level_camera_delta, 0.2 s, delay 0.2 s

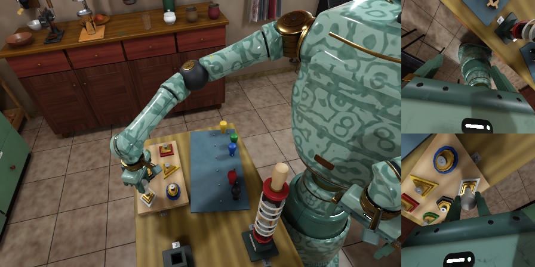R -237 708 471, 1 100 0, -23 0 -97, 32. L 325 590 242, -3 100 -2, -63 0 78, 110. Base. Camera 810, -4 70 71, 100 6 0

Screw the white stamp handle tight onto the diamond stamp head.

R500501501501609501468 L500500500
